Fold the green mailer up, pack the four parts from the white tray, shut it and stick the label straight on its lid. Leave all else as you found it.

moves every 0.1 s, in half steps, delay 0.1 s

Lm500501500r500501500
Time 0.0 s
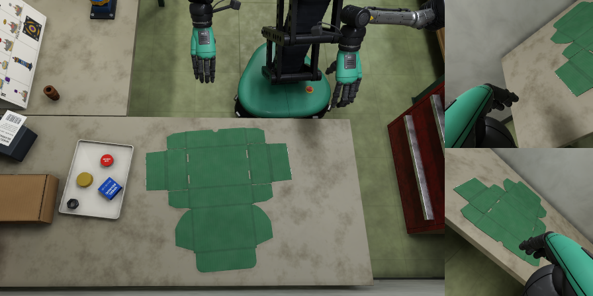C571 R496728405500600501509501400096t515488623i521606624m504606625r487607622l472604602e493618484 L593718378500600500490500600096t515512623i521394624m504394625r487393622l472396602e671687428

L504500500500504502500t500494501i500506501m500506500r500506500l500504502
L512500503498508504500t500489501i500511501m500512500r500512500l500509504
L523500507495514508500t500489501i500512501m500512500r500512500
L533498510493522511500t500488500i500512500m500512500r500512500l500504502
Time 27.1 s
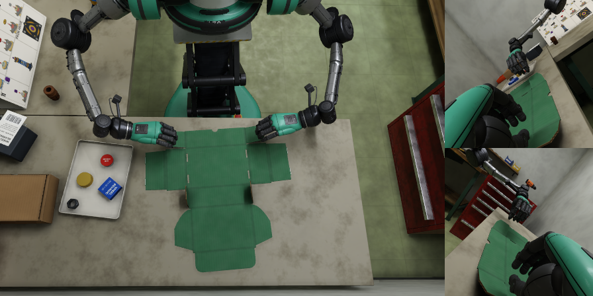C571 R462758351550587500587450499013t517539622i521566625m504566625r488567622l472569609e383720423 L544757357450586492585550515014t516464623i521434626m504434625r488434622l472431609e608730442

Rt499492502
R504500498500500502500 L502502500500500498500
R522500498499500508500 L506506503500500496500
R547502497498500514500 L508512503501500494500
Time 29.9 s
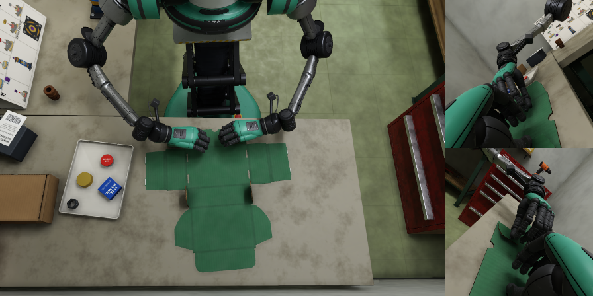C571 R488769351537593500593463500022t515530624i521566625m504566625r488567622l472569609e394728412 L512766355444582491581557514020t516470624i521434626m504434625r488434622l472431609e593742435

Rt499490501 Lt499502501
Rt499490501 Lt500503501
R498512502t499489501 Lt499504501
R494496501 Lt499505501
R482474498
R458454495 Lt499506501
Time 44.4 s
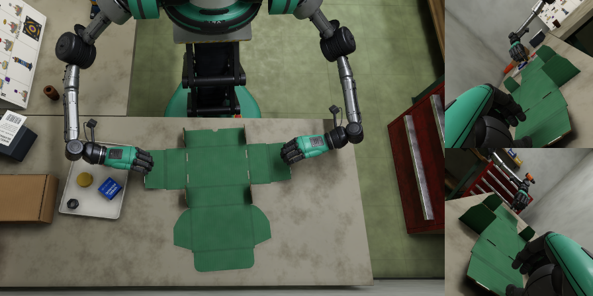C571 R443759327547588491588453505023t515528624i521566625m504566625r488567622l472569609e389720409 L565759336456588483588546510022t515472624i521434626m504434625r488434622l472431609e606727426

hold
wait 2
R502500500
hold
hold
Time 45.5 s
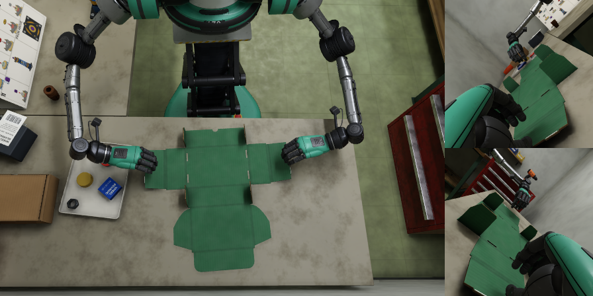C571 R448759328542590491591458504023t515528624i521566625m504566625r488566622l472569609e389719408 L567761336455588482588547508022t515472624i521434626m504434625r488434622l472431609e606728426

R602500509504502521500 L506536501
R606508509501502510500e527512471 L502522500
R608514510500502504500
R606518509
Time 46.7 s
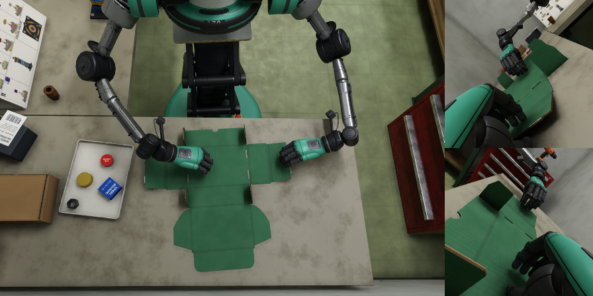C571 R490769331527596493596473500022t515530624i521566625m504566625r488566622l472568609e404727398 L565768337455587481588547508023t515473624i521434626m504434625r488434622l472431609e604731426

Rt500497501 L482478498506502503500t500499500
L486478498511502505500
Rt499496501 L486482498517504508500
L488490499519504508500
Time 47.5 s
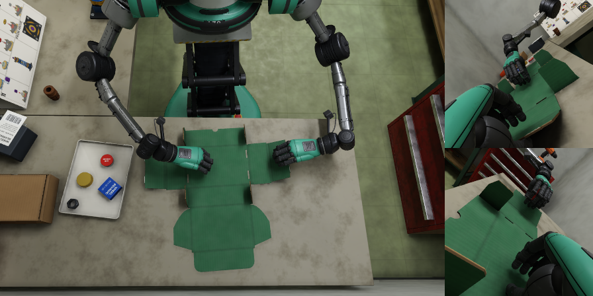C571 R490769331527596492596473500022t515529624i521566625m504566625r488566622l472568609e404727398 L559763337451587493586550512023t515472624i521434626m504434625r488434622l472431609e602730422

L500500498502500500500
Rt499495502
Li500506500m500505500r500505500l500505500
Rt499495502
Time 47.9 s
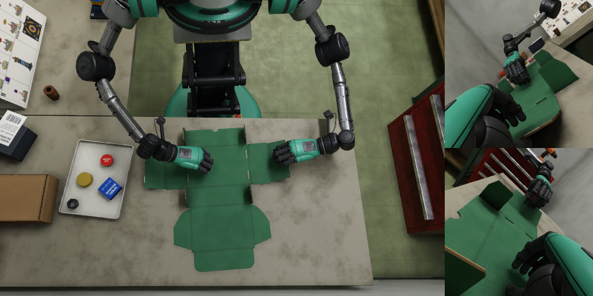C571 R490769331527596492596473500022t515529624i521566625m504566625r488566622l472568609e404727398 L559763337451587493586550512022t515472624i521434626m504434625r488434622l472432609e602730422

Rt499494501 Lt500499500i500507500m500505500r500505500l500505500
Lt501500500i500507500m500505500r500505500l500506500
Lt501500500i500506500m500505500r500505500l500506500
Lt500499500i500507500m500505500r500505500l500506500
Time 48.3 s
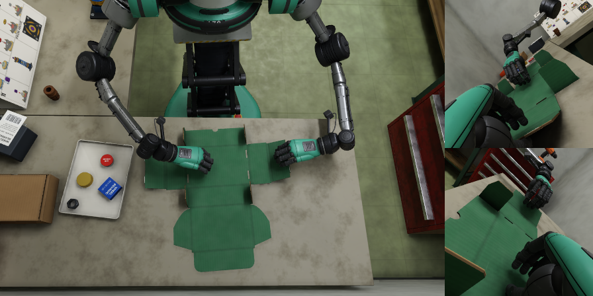C571 R490769331527596492596473500022t515529624i521566625m504566625r488566622l472568609e404727398 L559763337451587493586550512015t515472625i521443626m504441625r488441622l472439609e602730422

Rt499494501 Lt500499500i500506499m500505500r500505500l500506500
Li500504499m500505500r500505500l500505500
Rt499493501 Lt500495499i500504499m500501500r500507500l501506500
Lt501484496i499507497m500502498r500507500l501505500
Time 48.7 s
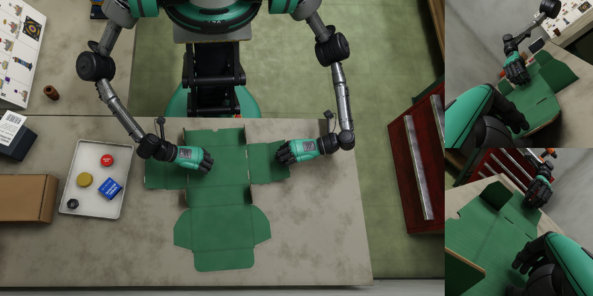C571 R490769331527596492596473500023t515529624i521566625m504566625r488566622l472568609e404727398 L559763337451587493586550512008t515472625i521450625m504447626r488447622l472446609e602730422

Lt503473490i499514494m500504496
Lt504467485i498517491m500507495
L498498498t504470486i497517491m500505497r501507496
L496492498500502496500t503470486i494518491m501505499r502508496l500501500
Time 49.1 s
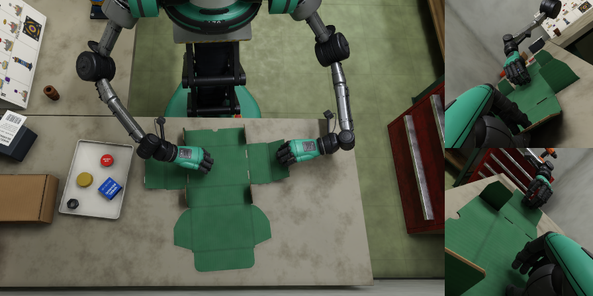C571 R490769331527596492596473500023t515528624i521566625m504566625r488566622l472568609e404727398 L559763337450587493586550512000t516465623i524452625m504450622r487450623l473450610e602730422

L492482497501504492500i496519491
L487474495501504488500i498520490e511482491
Rt499493501 L480466496502502484500
L472460495504500478500
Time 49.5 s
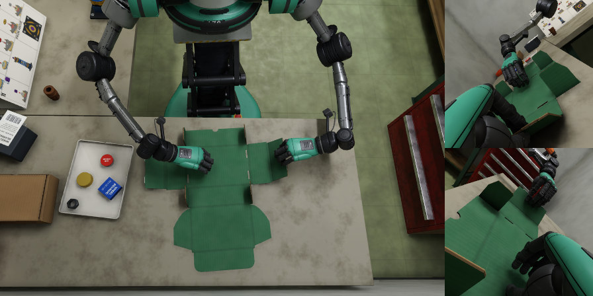C571 R490769331527596492596473500023t515528624i521566625m504566625r488566622l472568609e404727398 L557759337456590495589544510000t515465623i521453625m505451623r488452622l473451610e603728421

Rt498492501 L462458494505500474500
L454456493503500472500
L450460495503500472500
L446464494503500474500i498518491l501502499
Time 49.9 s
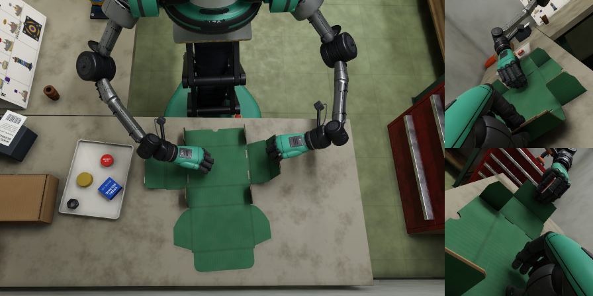C571 R490769331527596492596473500023t515528624i521566625m504566625r488566622l472568609e404727398 L548749336476597497597524510000t515465623i520453625m505451623r488451622l472451610e604723415

L442470494505500474500
L438476493505498476500
Rt499493502 L438482493502498480500
L440488494502498484500
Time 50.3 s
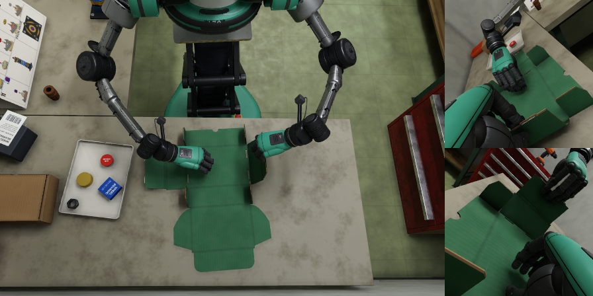C571 R490769331527596492596473500023t515528624i521566625m504566625r488566622l472568609e404727398 L538744336492600499599508510000t515465623i521453625m505451623r488451622l473450610e601721408

Rt499492502 L450494495501500488500
L464498494501500494500
L478500496500498498500
hold
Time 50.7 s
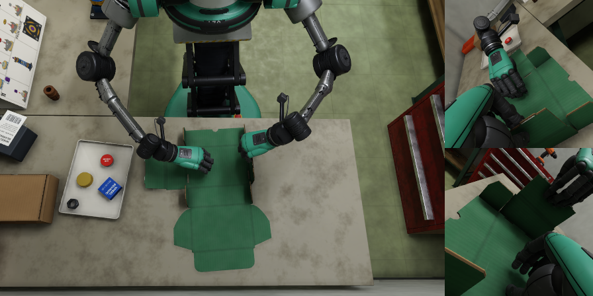C571 R490769331527596492596473500023t515528624i521566625m504566625r488566622l472568609e404727398 L529743335501600500600499510000t515465623i521453625m505451623r488451622l473450610e596719401

Lt505471487m500505497
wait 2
L498500498t502485495i499509496m500502499r500504498l501502499
Lt499500500i500499500m500500501r500500501l499500500
Rt499491501 Lt500501500m500499500r500499500l500499500
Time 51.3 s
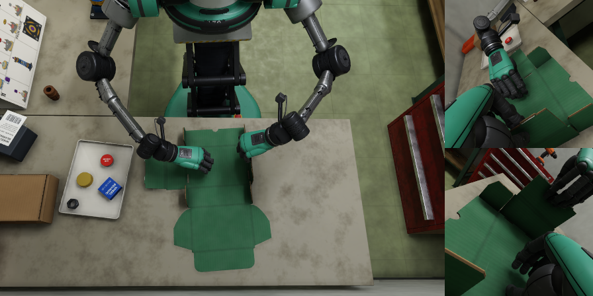C571 R490769331527596492596473500023t515528625i521566625m504566625r488566622l472568609e404727398 L529743335501600500599499510000t515465623i521453625m505451623r488451622l473450610e595720401

Lt500501500i499499501m500498500r500498500l500498500
Lt500501500i500498501m500497500r500496500l500498500
Lt500501499i500497501m500497500r501497500l500498500
Lt500507500i500488501m500489501r501486501l500488499
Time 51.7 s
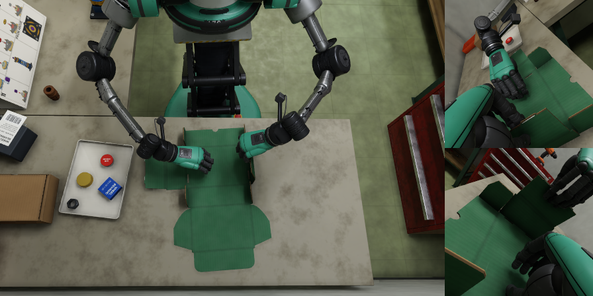C571 R490769331527596492596473500023t515528624i521566625m504566625r488566622l472568609e404727398 L529743335500600500599500511003t515468624i521451625m505449624r487449623l473447610e595720401

Lt500510500i500484501m500487501r501489499l500487499
Lt501510501i500486500r500492499l500491499
Lt501507501i500492499m499494501r499495499l500493500
hold
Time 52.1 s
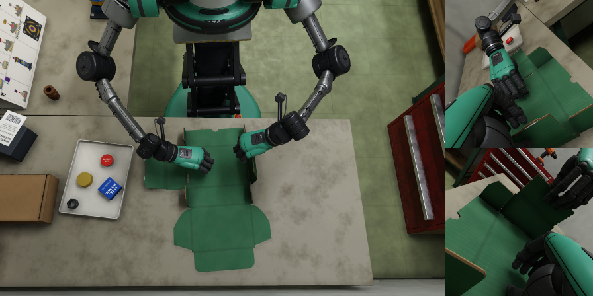C571 R490769331527596492596473500023t515528624i521566625m504566625r488566622l472568609e404727398 L529743335500600500599500511026t515478624i521437626m505437625r488437622l473435609e595720401

Lt500501500l500497500
L506500499500500504500t500498500
L518498498497498512500t500497500
L534494498494496519500t500496500
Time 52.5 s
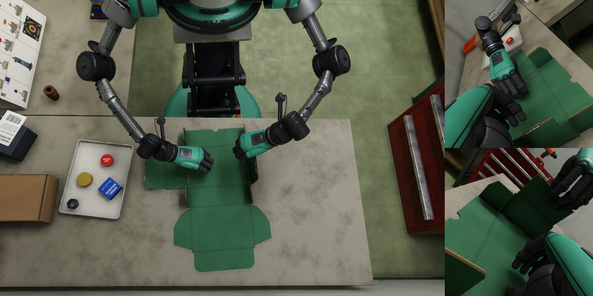C571 R490769331527596492596473500023t515528624i521566625m504566625r488566622l472568609e404727398 L529743335499600499599501511032t515482624i521434625m504435625r487434622l473431609e596720401

L549492497489496527500t500496500
L555484498489496529500t500496500
L553472498489496525500
R494508499 L534458498492496517500t500499500
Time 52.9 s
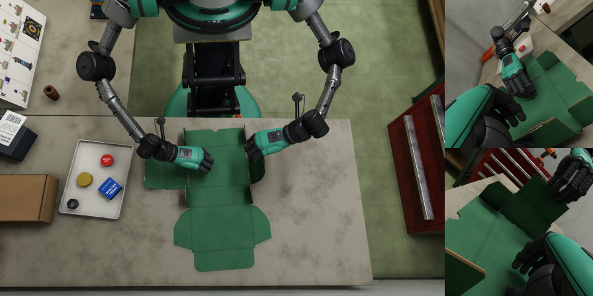C571 R490769331527596492596473500023t515528624i521566625m504566625r488566622l472568609e404727398 L537740335482598493597519513028t515478625i521434625m504435625r487434622l473431609e602722410

R486496500 L510448497
R468478497 L474460495t500499500
R446456496500498498500 L438492493t500498500
R424450494t501504500 L418528495t500497500e470514479
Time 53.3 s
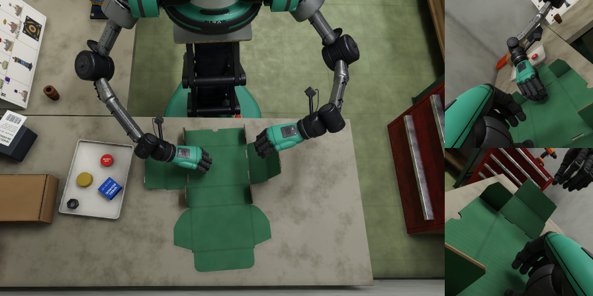C571 R487767331527596493596473500030t514521625i521566625m504566625r488566622l472568609e402726399 L540731334474596489595527514027t515477625i521434625m504435625r487434622l473431609e604721412

R406464494t501507499 L418554495500500502500t500496500e467522486
R398478493t501507499 L434574495
R394484491 L452590497
R395484489e464468518 L470596499
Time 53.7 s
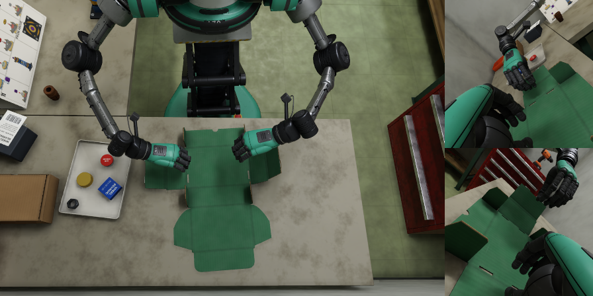C571 R469759330528596493596472501025t515526625i521566625m504566625r488566622l472568609e393721403 L524741333474596489595527514023t516473625i521434625m504435625r487434622l473431609e597725408

R396486491 L482600500
R410488492t500501500 L490592499
R434494495 L494574499
R462498498 L498552500
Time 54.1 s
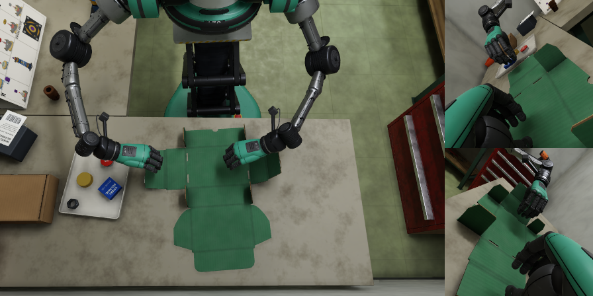C571 R448756328528596493596472501024t515527625i521566625m504566625r488566622l472568609e387715407 L519761332474596489595528514022t516472625i521434625m504435625r487434622l473431609e592732411

R486500500 L500534500
R498500500 L502518500
Lt499501500
hold
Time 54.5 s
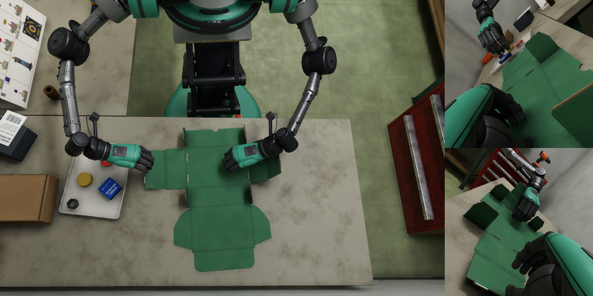C571 R443756328528596493596472501023t515528625i521566625m504566625r488566622l472568609e386714408 L519769332474596489595528514021t516471624i521434625m504435625r487434622l473431609e591734412

hold
Lt499503501
hold
R500500498 Lt499504501
hold
Lt499505501
hold
Lt499505501
R498502498500500502500
R498516500495500506500 Lt499506501
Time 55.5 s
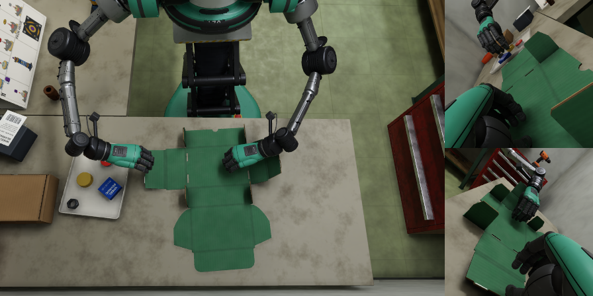C571 R443756328528596493596472501023t515528625i521566625m504566625r488566622l472568609e386714408 L519769332474596489595527514021t515471624i521434625m504435625r487434622l473431609e591734412

R496532500493502509500
R496546502491502511500
R496554502491502511500
R500550502 Lt499506501
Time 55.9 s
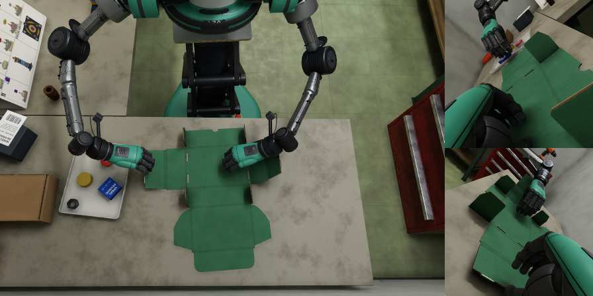C571 R442762328522597489597478501023t515528625i521566625m504566625r488566622l472568609e386715409 L519769332474596489595528514021t515471624i521434625m504435625r487434622l473431609e591734412

R508538501
R518522500 Lt498507501
R524508501500500498500
R520494500499498490500
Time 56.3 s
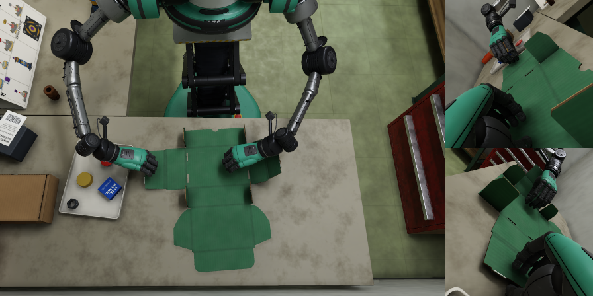C571 R443770328520597486598480501023t515528625i521566625m504566625r488566622l472568609e387717410 L519769332474596489595528514022t515471624i521434625m504435625r487434622l473431609e591734412

R514488502500496482500
R510482501501496474500
R508478501503496468500t501507499 L502510500
R508482501511494469500t501508498e513512491 Lt499506502
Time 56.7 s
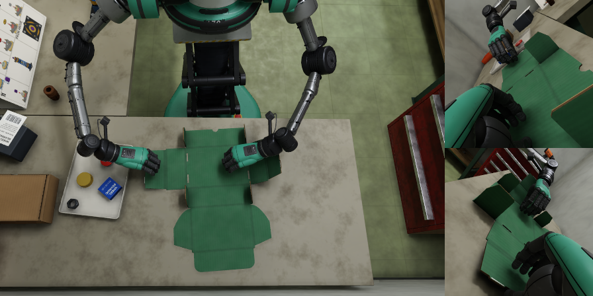C571 R446768329530594486595470503029t514523625i521566625m504566625r488566622l472568609e388719410 L518769332474596489595527514023t515472624i521434625m504435625r487434622l473431609e591734412

R508486503517494476500
R510490501518496482500
R508494501515496488500
Lt499508501
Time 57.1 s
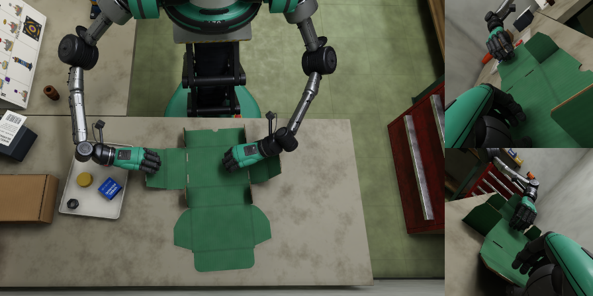C571 R449764330548588496588452502022t515530624i521566625m504566625r488566622l472568609e391722408 L519769332474596489595528514022t515471625i521434625m504435625r487434622l473431609e591734412

R502500500504498498500t500501500
R502500500502500500500
R500500498t500500501
Rt500498501i500497500m500498500r500497500l500497500
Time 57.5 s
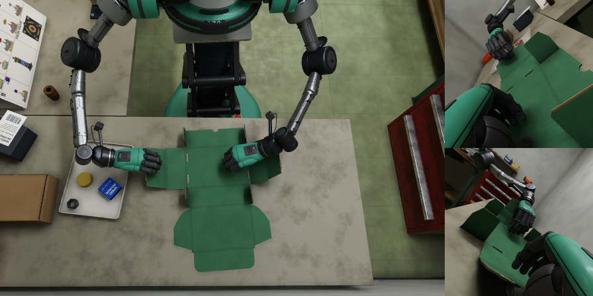C571 R449764330550586501586450501022t515529624i521566625m504566625r488566622l472568609e392722406 L518769332474596489595528514022t515472625i521434625m504435625r487434622l473431609e591734412

Ri500495500m500495500r500495500l500495500 Lt499508501
Rt500498500i500495500r500495500
Ri500494500m500495500r500495500l500495500
Ri500494500m500495500r500495500l500495500
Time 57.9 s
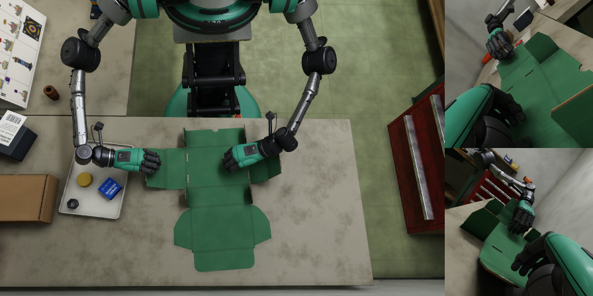C571 R449764330550586501586450501020t515527625i521562626m504562625r488562622l472564609e392722406 L518769332474596489595528514022t515472624i521434625m504435625r487434622l473431609e591734412

Ri500494500m500495500r500495500l500495500
Ri500494500m500495500r500494500l501495500
Ri500494500m500495500r500494500l501495500 Lt500509501
Rm500495500r500495500l500495500
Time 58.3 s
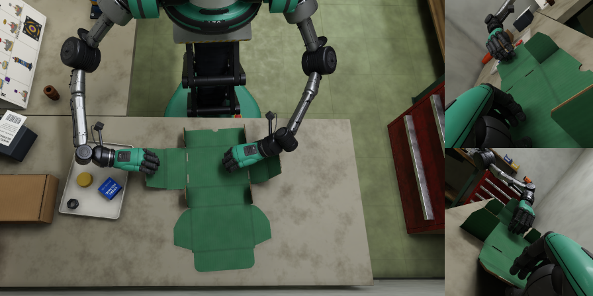C571 R449764330550586501586450501014t515527624i521555626m504557625r488556622l472558609e392722406 L518769332474596489595528514022t515472624i521434625m504435625r487434622l473431609e591734412

Rt500503500i500498499m500499500r500496500l500495500
Rt501513498i500494498m500498499r500498500l500498500
Rt502524493i499489495m500496497r500495500l500495500
Rt504533486i498483492m501492496
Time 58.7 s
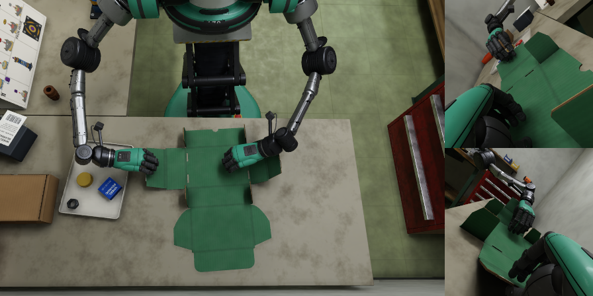C571 R449764330550586501586450501007t515529624i521550625m504553625r487551622l472553609e392722406 L518769332474596489595528514022t515472624i521434625m504435625r487434622l473431609e591734412

Rt504530486i498482491r501494497
R502500500t504530486i498480490m500493497r502492496
R504494500500500502500m500493497
R506488499501498506500
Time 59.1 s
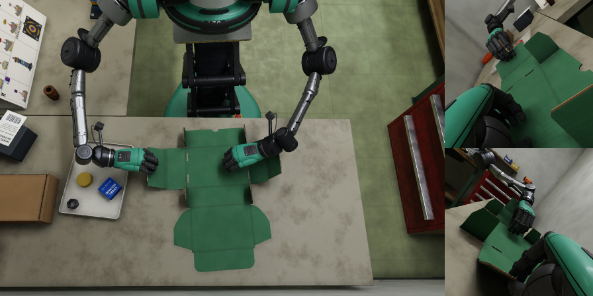C571 R449764330550586501586450502000t515536623i521549625m505550624r487550622l472549609e392722406 L518769332474596489595528514022t515472624i521434625m504435625r487434622l473431609e591734412

R510478499501498510500
R516470500500498514500
R526460501500498520500
R534456500499500524500
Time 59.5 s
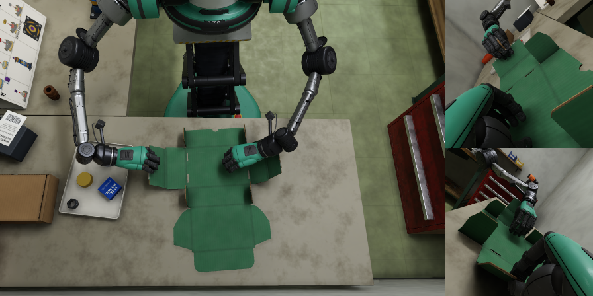C571 R451760330545589502589455503000t515535623i520548625m505549624r488549622l472549609e391720405 L518769332474596489595528514023t515472624i521434625m504435625r487434622l473431609e591734412

R542456501499500526500 Lt500508502
R548458501499500528500
R554462502499502528500l501498499
R558466502499502526500
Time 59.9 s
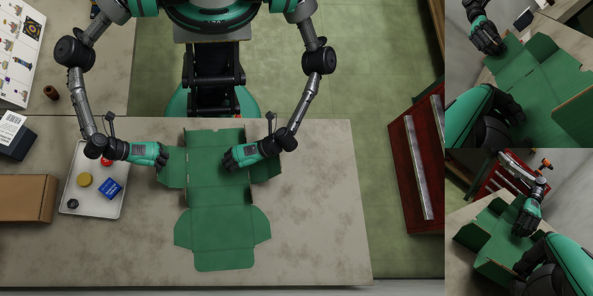C571 R459751331527596501596473504000t515536623i520548625m505549624r488549622l472549609e391716402 L518768332474596488595528514023t515472624i521434625m504435625r487434622l473431609e591734412

R560472505499502524500
R562478503500502522500
R560486503500502520500
R556492502500502516500e530492467
